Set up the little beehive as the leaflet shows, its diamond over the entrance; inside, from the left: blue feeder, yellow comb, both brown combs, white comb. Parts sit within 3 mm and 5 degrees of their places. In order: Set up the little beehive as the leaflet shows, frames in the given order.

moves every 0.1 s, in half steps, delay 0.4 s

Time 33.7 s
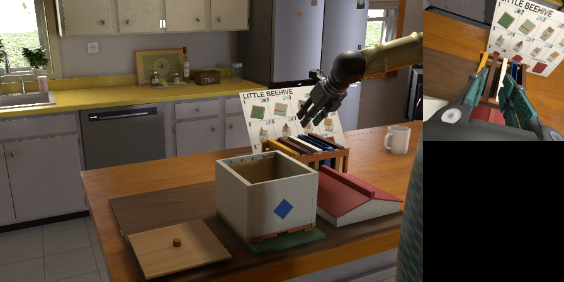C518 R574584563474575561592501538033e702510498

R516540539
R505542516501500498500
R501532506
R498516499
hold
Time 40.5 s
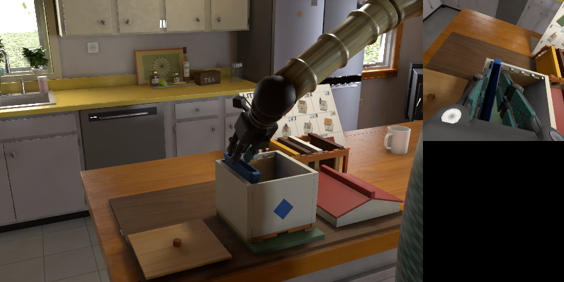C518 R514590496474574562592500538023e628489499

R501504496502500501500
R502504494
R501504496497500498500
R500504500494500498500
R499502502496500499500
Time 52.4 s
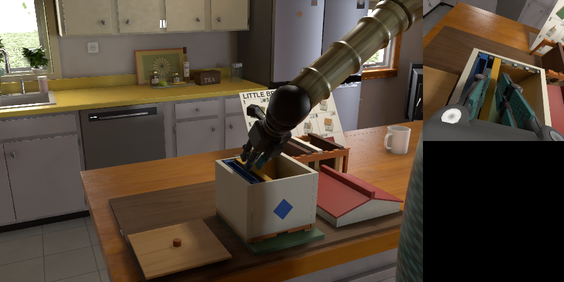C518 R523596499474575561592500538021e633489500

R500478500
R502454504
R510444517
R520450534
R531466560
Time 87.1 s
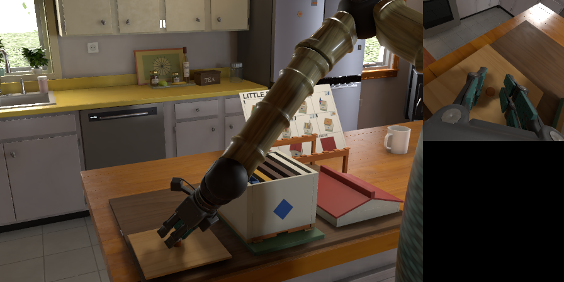C518 R474629468448575540561500579031e582506489

R500486500500500500491e500484493
R500464500
R498436499
R500412500
R503402500
R506402502e540426475
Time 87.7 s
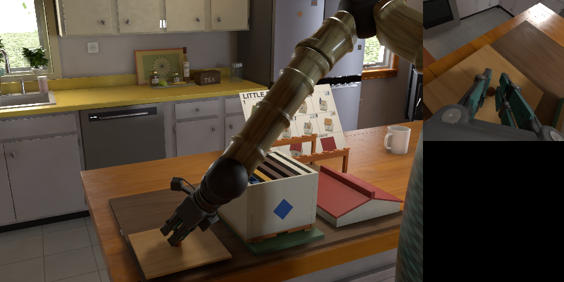C518 R474627468448575540561500579019e582502488

R511408505e545430476
R518414513e552438483
R529424518
R538436523
R548446530
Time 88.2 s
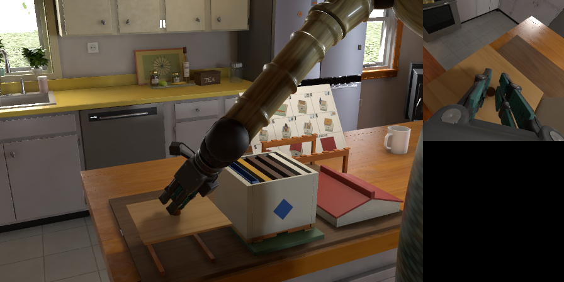C518 R475604468448575540561500579019e593484483

R556454536
R565464540
R575472547
R580480550
R584484551
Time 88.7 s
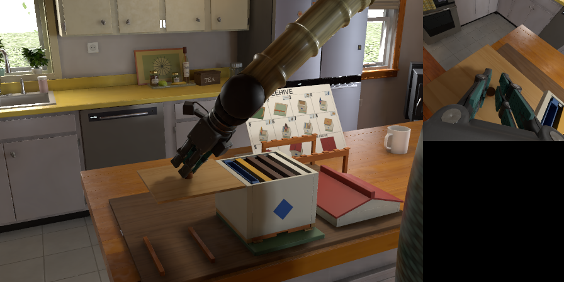C518 R485585474448575540561500579019e611472482

R586486552
R587486554
R586488552e599496500
R581494549e591500497
R567508541
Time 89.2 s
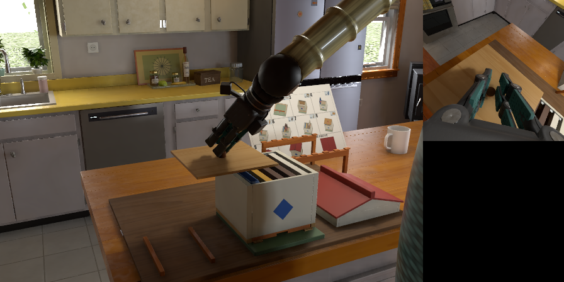C518 R506579488448575540561500579019e638470486

R544530527
R523540516
R508536506
R501522498
hold
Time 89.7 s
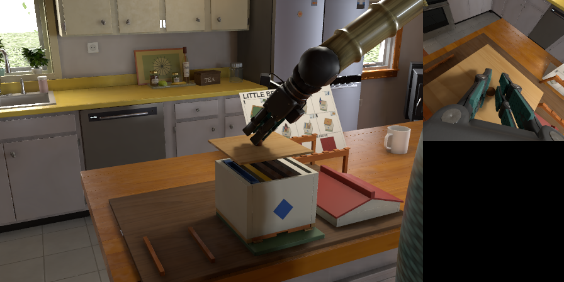C518 R526578499448575540561501579019e658471487

R501500498
hold
hold
hold
hold
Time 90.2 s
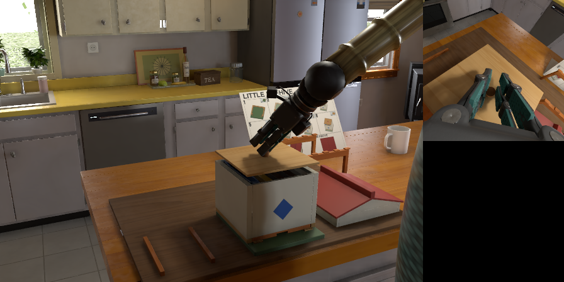C518 R530586501448575540561500579019e659476491

R497514500500498500500
R496526502
R499528502
R500520500
R501508498
hold
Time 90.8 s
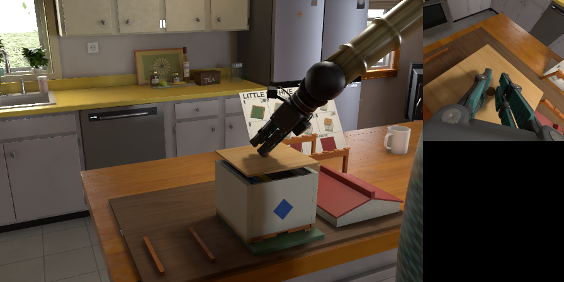C518 R529587501448576540561500579019e659477492

hold
hold
R498500499500500500510
R498498499
hold
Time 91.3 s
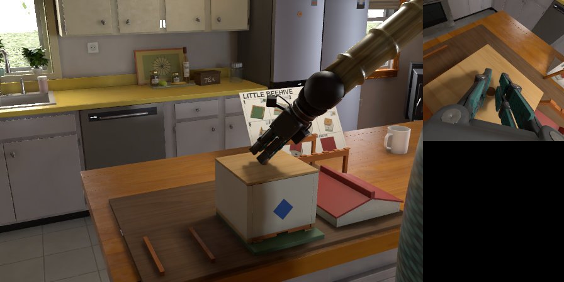C518 R529591502448575540561500579019e658480494

hold
hold
hold
hold
hold
R498500499500498500484
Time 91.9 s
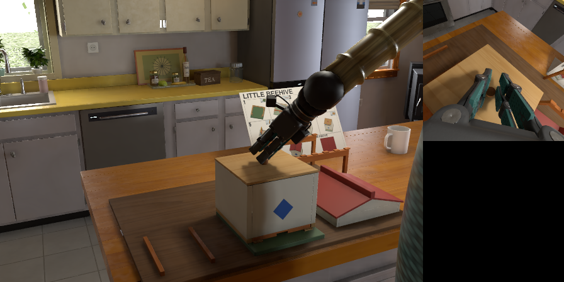C518 R529591502448575540561500580027e658480494

hold
hold
R501500498
hold
R500500500500500500491
R500498500
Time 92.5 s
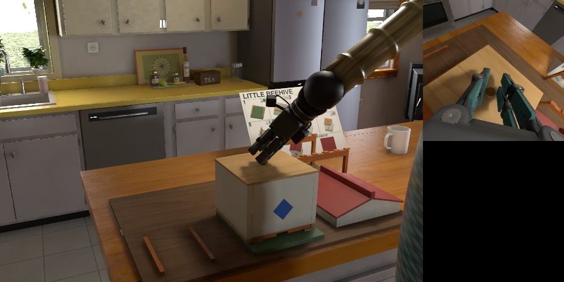C518 R529591502447575539560500580019e658480494

R501496498
R503496500500502500500
R503500500
R500502500
hold
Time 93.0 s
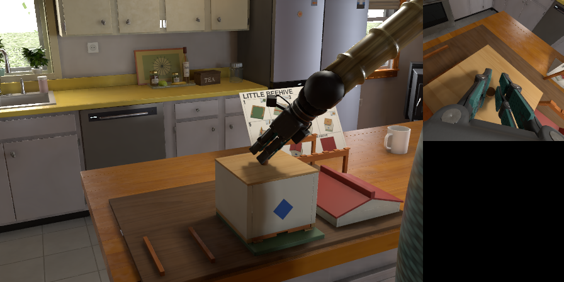C518 R529591502447575539560500580019e659480494

hold
hold
R500498497500500500510
R500498497500498500500
hold
hold
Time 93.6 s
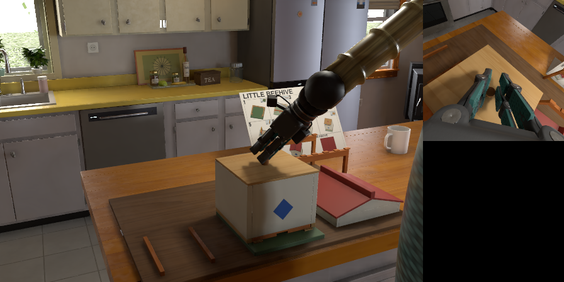C518 R530591502448575540561500580018e659480494

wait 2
R500474500500500500505
R503450502500502500500
R521442508500506500500
R540456517498510499500
R566484531498516499500
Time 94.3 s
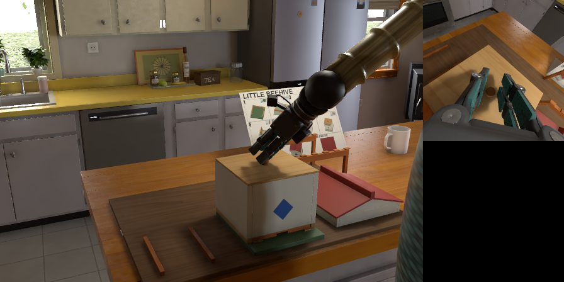C518 R530591502447576539560500580029e659479493

R585510542498520499500
R593522545498524496500
R597526543498524496500
R597526543500524497500
R599526545498526499500
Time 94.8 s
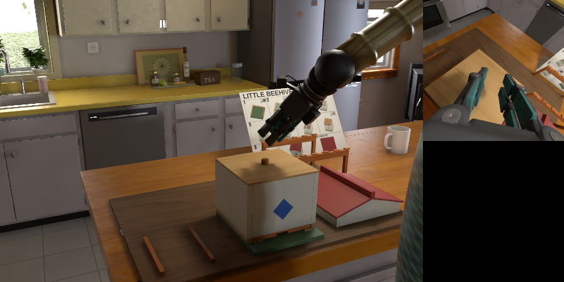C518 R541581507452576543567501574034e674474487

R597526546497526498500
R597528546498524496500
R594528544498524496500
R589532540498524496500
R569544531500518497500
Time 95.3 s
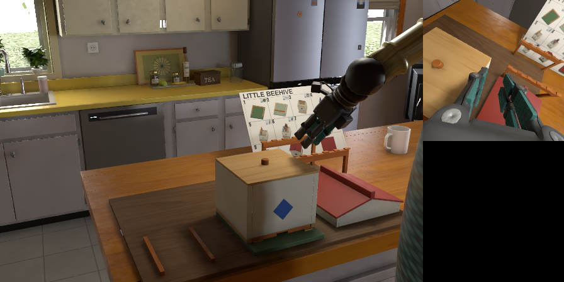C518 R568588519463578551582501557034e694481485

R546554521500512497500
R522550511
R505538504
R500518500
R500504497500502500500
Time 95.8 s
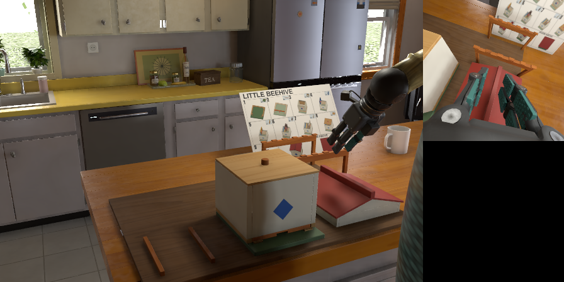C518 R591598529475579555592501540034e707490484

hold
hold
hold
hold
R500524500
